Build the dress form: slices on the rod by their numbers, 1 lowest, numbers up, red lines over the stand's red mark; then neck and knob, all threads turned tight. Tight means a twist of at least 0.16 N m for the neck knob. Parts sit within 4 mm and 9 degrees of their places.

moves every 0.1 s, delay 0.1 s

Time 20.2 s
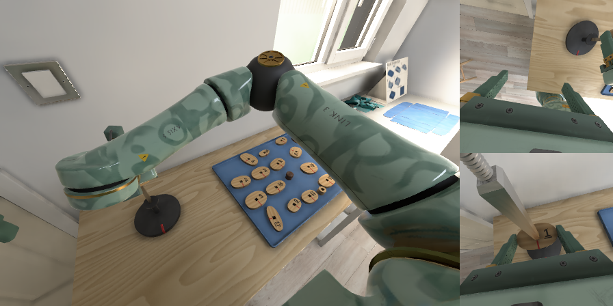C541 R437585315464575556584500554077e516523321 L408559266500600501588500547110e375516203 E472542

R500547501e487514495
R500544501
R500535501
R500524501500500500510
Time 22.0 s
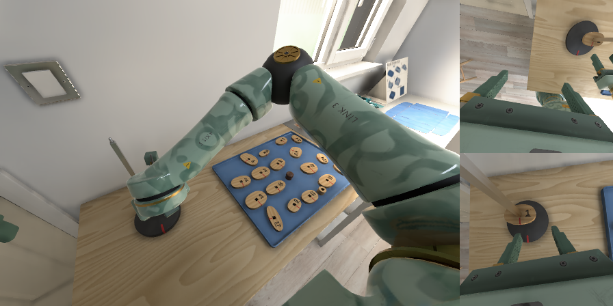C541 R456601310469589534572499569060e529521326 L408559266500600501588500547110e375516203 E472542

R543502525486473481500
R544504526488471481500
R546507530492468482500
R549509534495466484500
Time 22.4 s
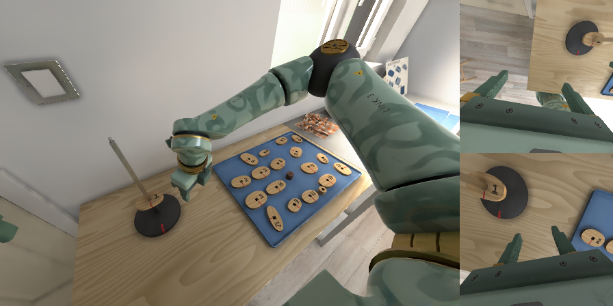C541 R475602320487599507541499591060e548520331 L408559266500600501588500547110e375516203 E472542

R551511537498465490500
R551515538499465495500
R548519536500469498500
R543521532500474499500e536519500
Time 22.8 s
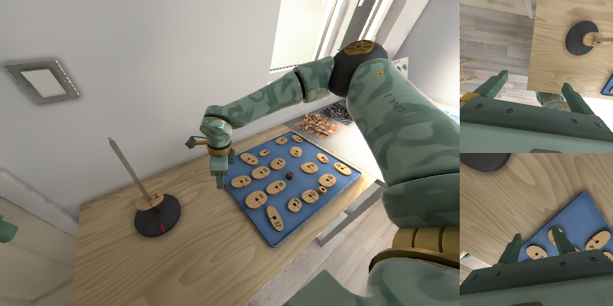C541 R495607335500600500492500600060e560521331 L408559266500600501588500547110e375516203 E472542

R533521524500482500500e529522500
R523519516501489500500e519520500
R513513509501495499500e510513500
R507508504e504507500
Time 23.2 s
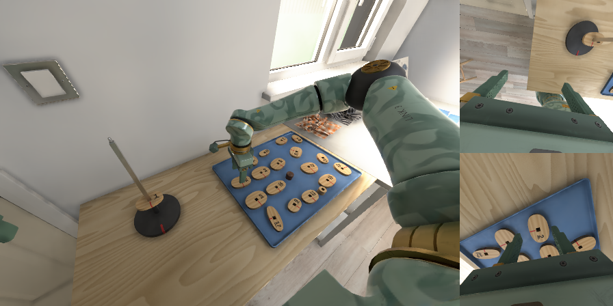C541 R509616346499600500464500593060e572529331 L408559266500600501588500547110e374516202 E472542

R503504501500500500500
hold
hold
hold
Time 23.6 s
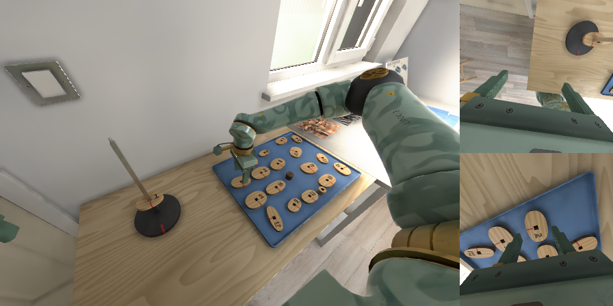C541 R510619347500600500463500593060e574531331 L408559266500600501588500547110e375516203 E472542

hold
R501509500500499500500
R502518501
R502522501500499500500
R501521500
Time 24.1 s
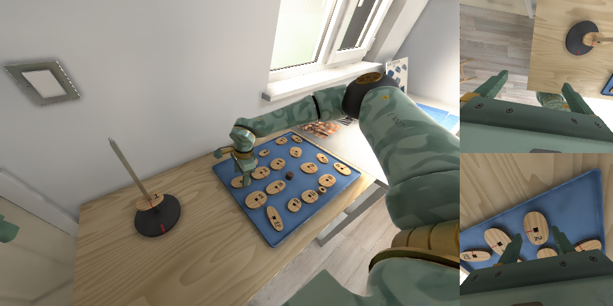C541 R511623347500600500462500592060e573533331 L408559266500600501588500547110e375516203 E472542

R500517499
R500512499
R500506500
hold
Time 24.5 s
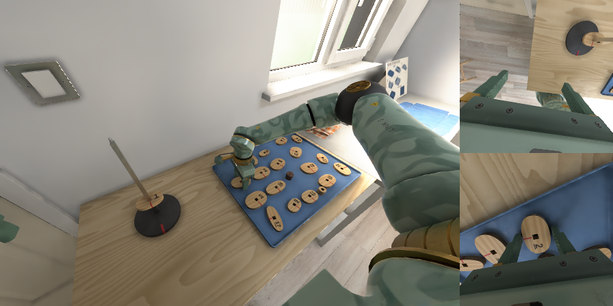C541 R511630347500600499461500592060e571537332 L408559266500600501588500547110e375516203 E472542

hold
R500499500501500500489
hold
hold
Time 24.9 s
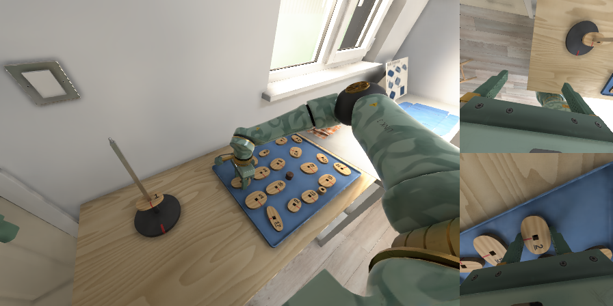C541 R511630347500600500461500592052e571537332 L408559266500600501588500547110e375516203 E472542

hold
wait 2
R501488499
R500476499
R496461498
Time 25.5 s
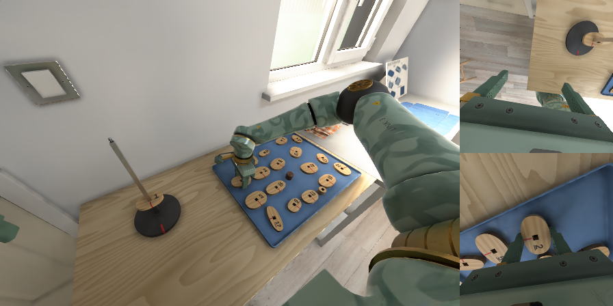C541 R511627347500600500461499592051e572537332 L408559266500600501588500547110e375516203 E472542

R491451497499499500500
R485443495499498500500
R480441493500497500500
R474441490500496500500e484467496
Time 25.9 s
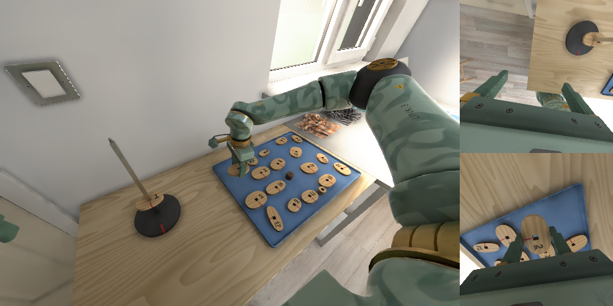C541 R507607346499600500460500592051e573527330 L408559266500600501588500547110e375516203 E472542

R471443489499496499500
R467445488499496499500
R465447487500496500500
R463449486500496501500
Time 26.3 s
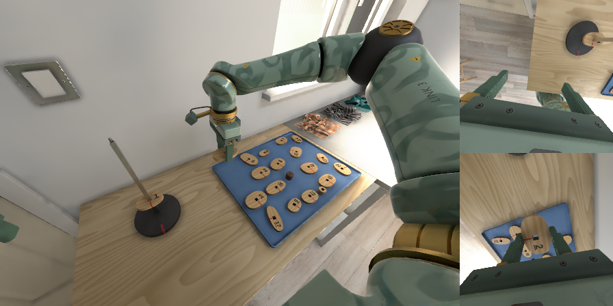C541 R494583342500600500455500589051e565514328 L408559266500600501588500547110e375516203 E472542

R462451486500496500500
R460453485500496500500
R458455483500496500500
R456457481500497500500
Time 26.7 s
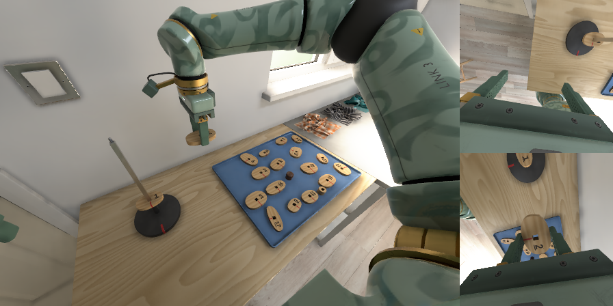C541 R478563336500600500449500586051e551504324 L408559266499600501588500547110e375516203 E472542

R455460480500497501500
R455466479500497501500
R457473479
R464482482500499500500
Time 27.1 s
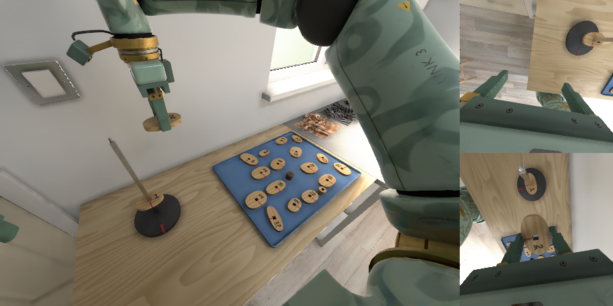C541 R459547328500600500446500584051e532497316 L408559266499600501588500547110e375516203 E472542

R473490486
R484496490
R491499494
hold
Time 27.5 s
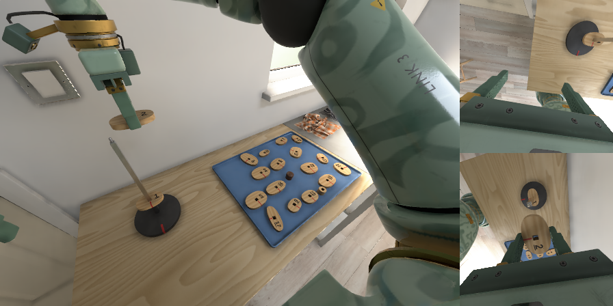C541 R449544322501600500445501584051e520496309 L408559266500600501588500547110e375516203 E472542

R499500499
hold
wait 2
R491499493
R482499487
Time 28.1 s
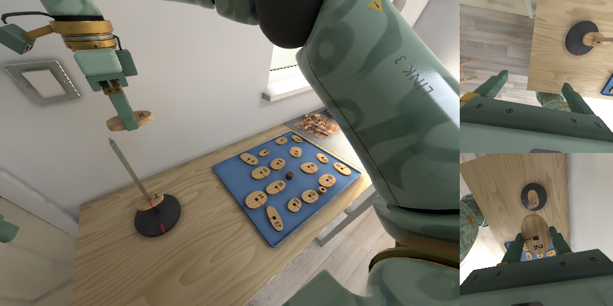C541 R448544322500600500445500584051e519497308 L408559266500600501588500547110e375516203 E472542

R476502483
R477505484
R485510489
R494515495
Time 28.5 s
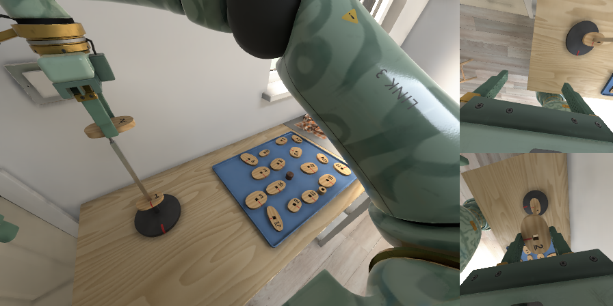C541 R439545316500600500445500584051e510499303 L408559266500600501588500547110e375516203 E472542

R499518499
R500519500500499501500
R500520500498499504500
R500520500495500508500
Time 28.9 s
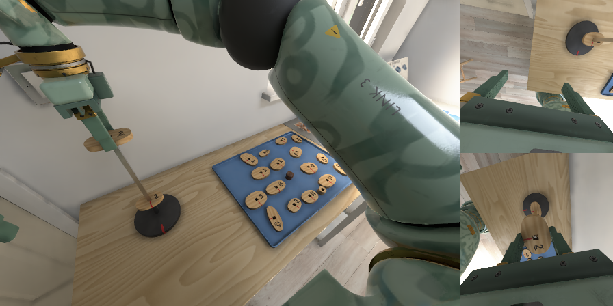C541 R437552315500600500445500583051e509502305 L408559266500600501588500547110e375516203 E472542

R500519500492500512500
R500518500491500515500
R499518500490500516500
R499518500489500516500
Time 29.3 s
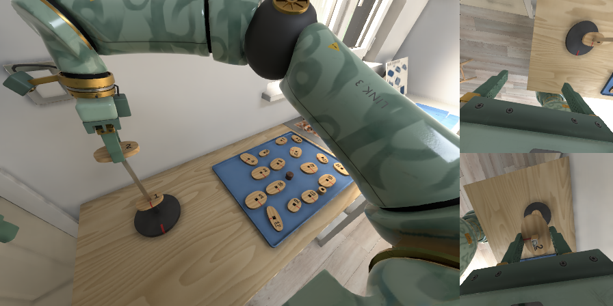C541 R437560315484598490445500583052e518508316 L408559266500600501588500547110e375516203 E472542

R500518501490500515500
R500520501490500515500e527529521
R500524501490500515500
R500528501490500515500
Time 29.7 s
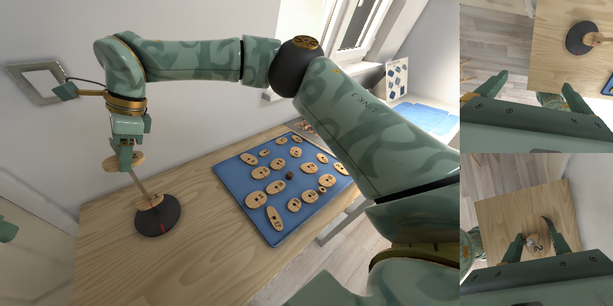C541 R437568314463590476445500584052e530520327 L408559266500600501588500547110e375516203 E472542

R500530501491500514500
R500533502492500512500
R500540502496500508500
R500547502499500503500
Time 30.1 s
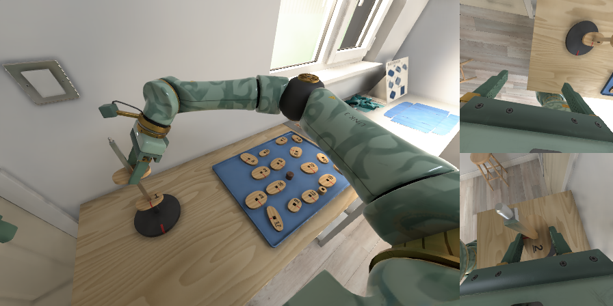C541 R437579314446576464445501584052e539536332 L408558266500600501588500547110e375516203 E472542

R500550502
R500549502
R500540502
R501528502501500499514
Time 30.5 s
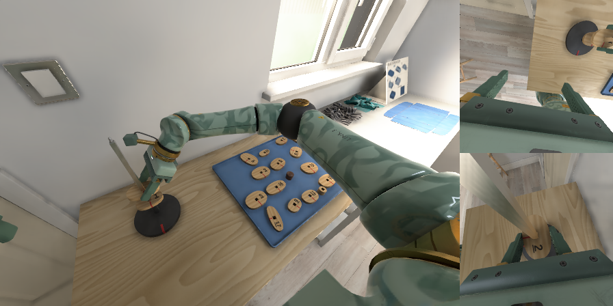C541 R437598314444574463445500584052e539548332 L408558266500600501588500547110e375516203 E472542

R501515502
hold
hold
hold
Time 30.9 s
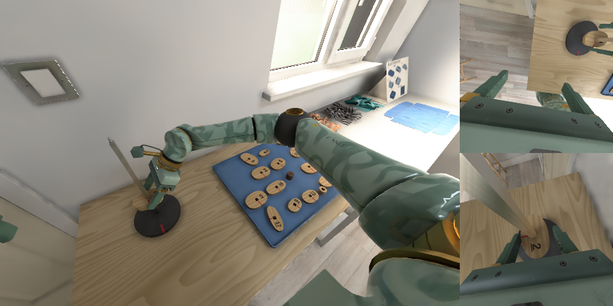C541 R437606314444574463445500584066e539552331 L408559266500600501588500547110e375516203 E472542

hold
R508494505
R517487511
R529481519
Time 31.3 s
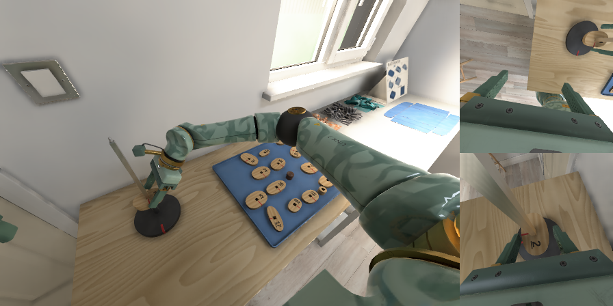C541 R439604316444574463445500584066e540552332 L408559266500600501588500547110e375516203 E472542

R539478524
R547479528
R552481530501499499500
R556486529504499492500
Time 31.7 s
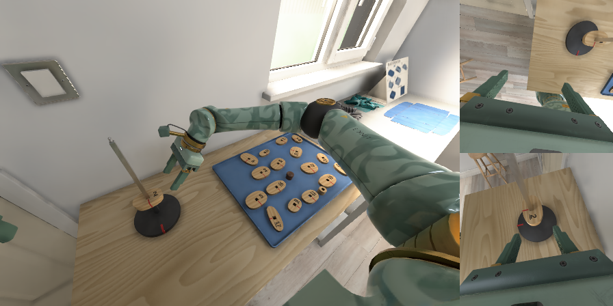C541 R455596326444575464445500584066e555547334 L408559266500600501588500547110e375516203 E472542

R557490528508500485500e530469497
R556495527512501480500
R555499525514501478500
R555503524514500477500
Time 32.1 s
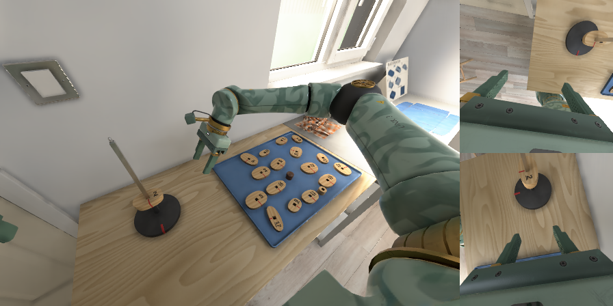C541 R479593338461589475446500584066e569537333 L408559266500600501588500547110e375516203 E472542

R555507523514500476500
R557512522514501477500
R558517522513501480500
R558522521509501486500
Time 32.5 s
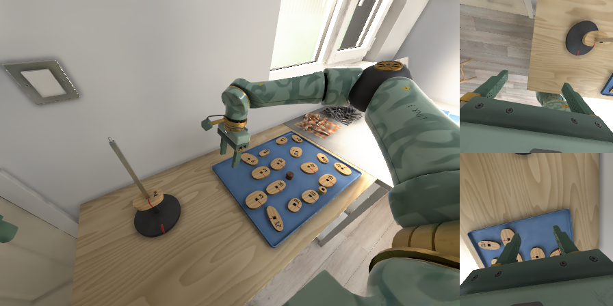C541 R502597348490599494446500584066e574528330 L408559266500600501588500547110e375516203 E472542

R556526519504501492500
R552531517
R546533515e526514491
R535529511e518510493
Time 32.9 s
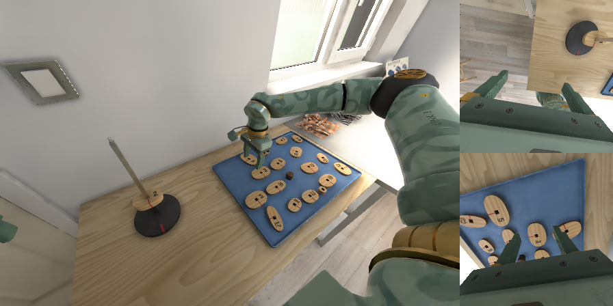C541 R524609355499600499447500585066e585531327 L408559266500600501588500547110e375516203 E472542

R523522507
R513514504
R508509503
hold
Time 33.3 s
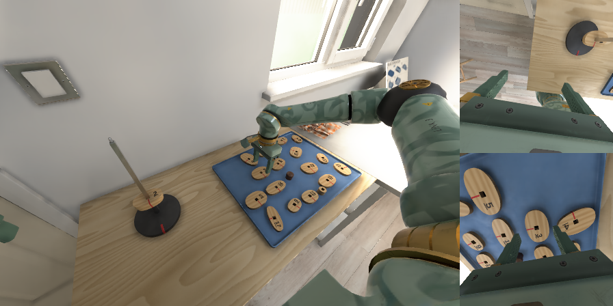C541 R532618358500600500447500585066e591535325 L408559266500600501588500547110e375516203 E472542

R501501500
hold
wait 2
R499508500
R498517501
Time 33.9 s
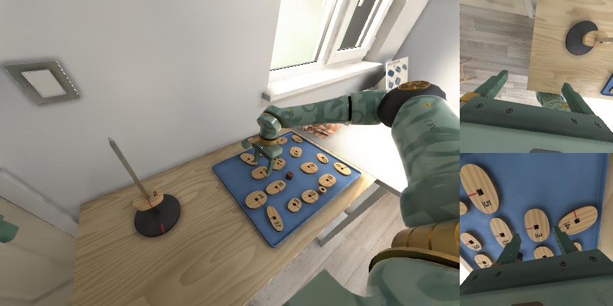C541 R533619359500600500447500585066e591535325 L408559266500600501588500547110e375516203 E472542

R499521501
R500520501
R501516500
R501512499
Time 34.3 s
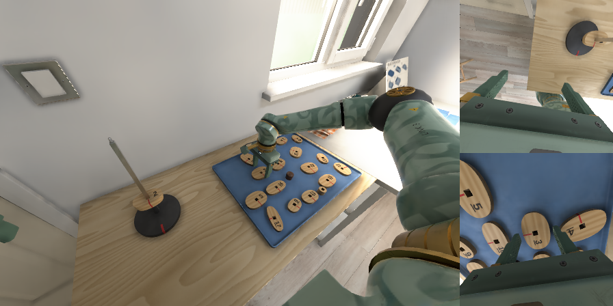C541 R532626359500600499447500585066e588539326 L408559266500600501588500547110e375516203 E472542

R500506500
hold
hold
R500499499501500500489
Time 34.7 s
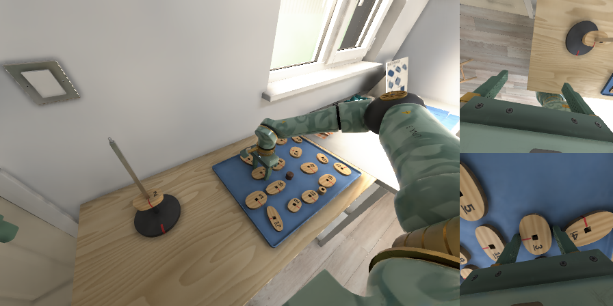C541 R532630359500600500447500585066e588541327 L408559266500600501588500547110e375516203 E472542

hold
hold
hold
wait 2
R500488500
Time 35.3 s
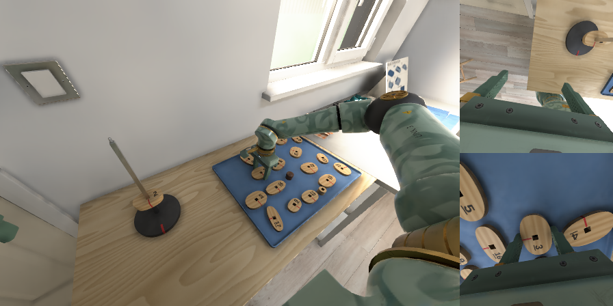C541 R532630359500600500447500585057e588540327 L408559266500600501588500547110e375516203 E472542

R499475499
R495460497
R489450495
R480444493499500500500
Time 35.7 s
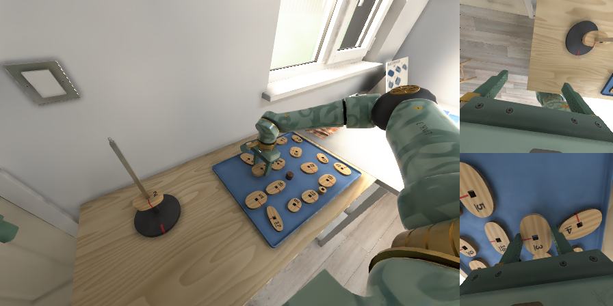C541 R531621359500600501447499585057e590536326 L408559266500600501588500547110e375516203 E472542

R472443490
R467444486e482471503
R463446485e477470504
R460449484e473472503
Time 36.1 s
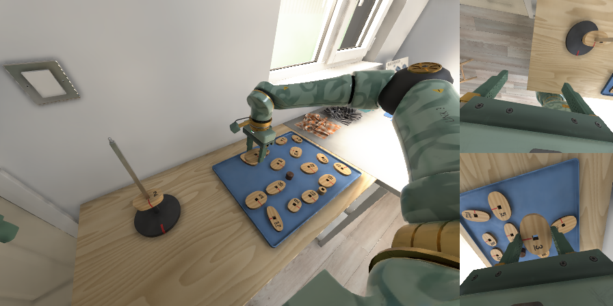C541 R521597355500600500447500585057e586526326 L408559266500600500588500547110e375516203 E472542

R458451483
R456454482
R455456481500499501500
R454458480
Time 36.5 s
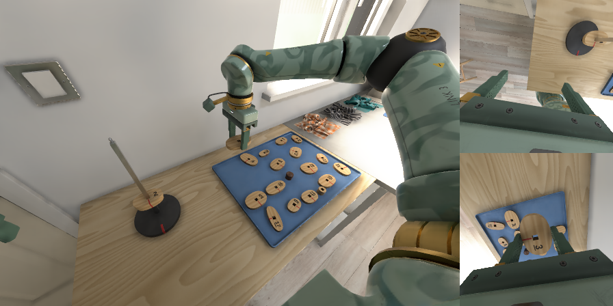C541 R504577349500600500447500585057e573515327 L408559266499600500588500547110e374516203 E472542

R453459480
R451462479500499500500
R449464477
R449467476
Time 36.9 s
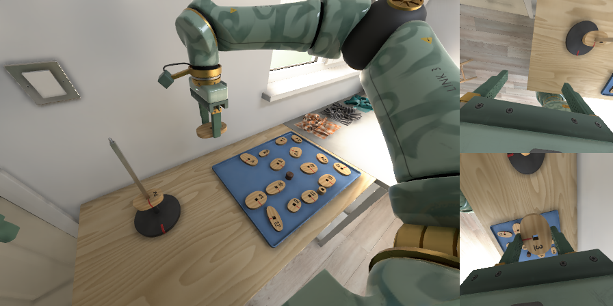C541 R484560340500600500446500584057e555506325 L408559266499600501588500547110e375516203 E472542

R449469475
R449474474
R452480475
R461488479500499501500
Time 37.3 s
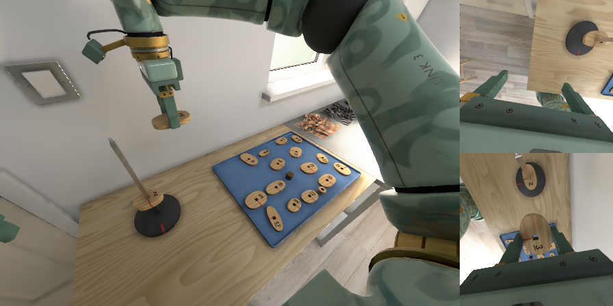C541 R462548330501600500446500584057e533499318 L408559266499600501588500547110e375516203 E472542

R471493483
R483497489
R490499494
R496500497
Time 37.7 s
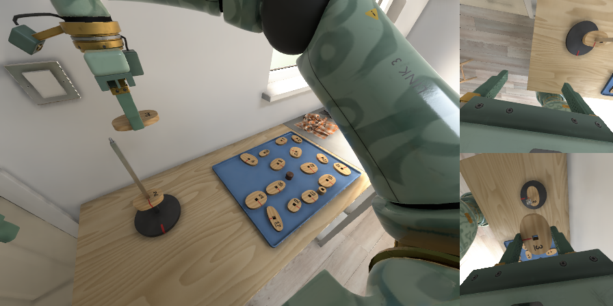C541 R449544323500600500445500584057e520499311 L408559266500600501588500547110e375516203 E472542

hold
R501499500
hold
hold
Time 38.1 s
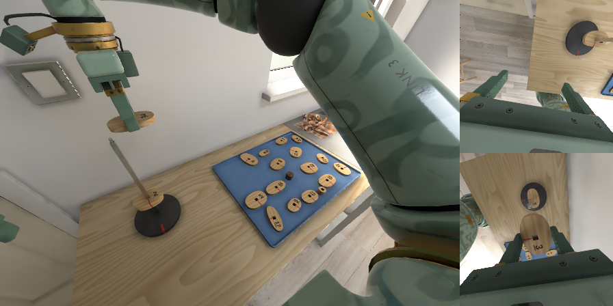C541 R448544322500600500445500584057e519499311 L408559266500600501588500547110e375516203 E472542

R492499494
R483500488
R476501483
R476503484
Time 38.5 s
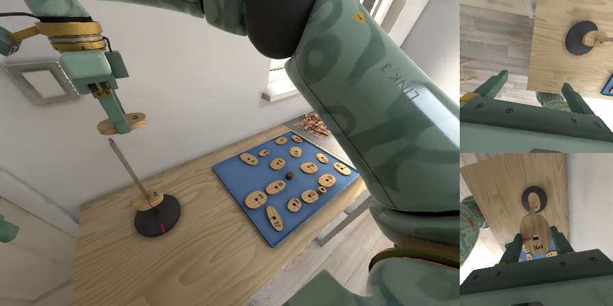C541 R443544319500600500445500584057e516499309 L408559266500600501588500547110e375516203 E472542

R483509489
R492515494
R498517498
R500518500
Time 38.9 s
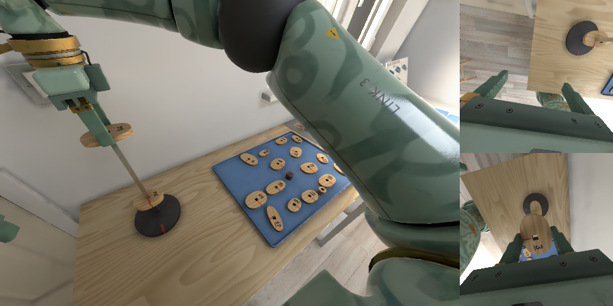C541 R437549315500600500445500584057e509502305 L408559266500600501588500547110e375516203 E472542

R500519500498499503500
R500520500496499506500
R501519500493500511500
R500518500491500514500
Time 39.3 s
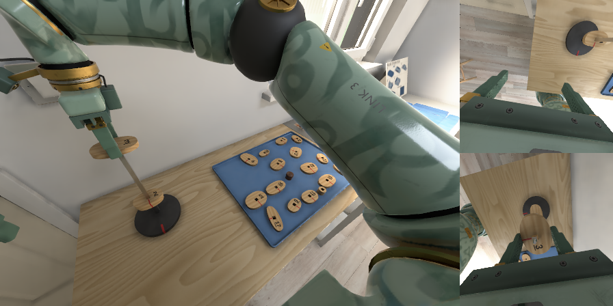C541 R437557315494600496444500583057e512507310 L408559266500600501588500547110e375516203 E472542

R500518500490500515500
R500517500490500515500
R500517500490500515500
R500518500490500516500
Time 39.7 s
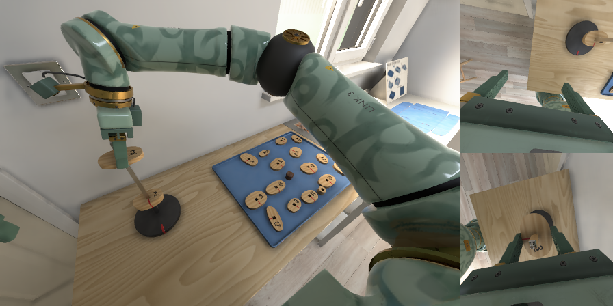C541 R437564315473594482445500583057e523516322 L408559266500600501588500547110e375516203 E472542

R500522501490500515500
R501525501490500515500
R501528501490500515500
R501531501491500514500
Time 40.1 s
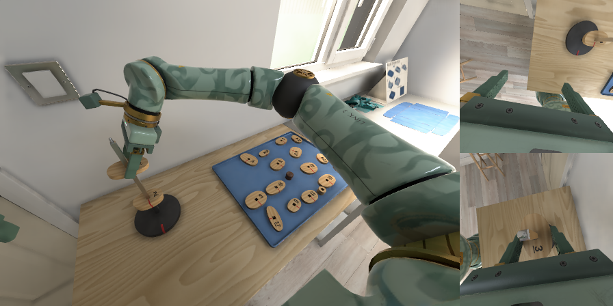C541 R437573314453582469445500583057e534531330 L408559266500600501588500547110e375516203 E472542

R501536501494499509500
R500542501
R500546501
R501546501
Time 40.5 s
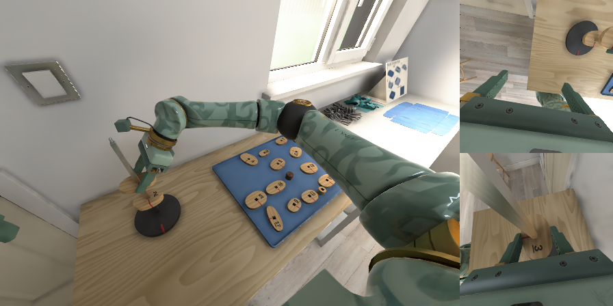C541 R437589314444574462444500583057e540547332 L408559266500600501588500547110e374516203 E472542

R501538501
R501526501500500499511
R501513501
R501504501501500500500
